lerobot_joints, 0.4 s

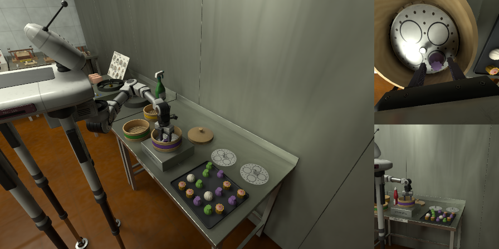R joints -44 100 85 134 79 87 68, 554 -136 139, 0 0 -100, 38 -93 0, 53. Torso joints 683. Base. Camera 155 -977 872, 46 69 -56, 83 -56 -1
{"j1.pos": -44.4, "j2.pos": 99.5, "j3.pos": 84.6, "j4.pos": 133.9, "j5.pos": 79.3, "j6.pos": 87.3, "j7.pos": 68.3, "grip.pos": 48, "t1.pos": 682.9, "forward.pos": 0.0, "left.pos": 0.0, "turn_left.pos": 0.0}

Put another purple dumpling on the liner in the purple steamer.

{"j1.pos": -37.5, "j2.pos": 103.6, "j3.pos": 78.3, "j4.pos": 125.1, "j5.pos": 72.1, "j6.pos": 91.6, "j7.pos": 72.0, "grip.pos": 48, "t1.pos": 682.8, "forward.pos": 0.1, "left.pos": 0.2, "turn_left.pos": 0.0}
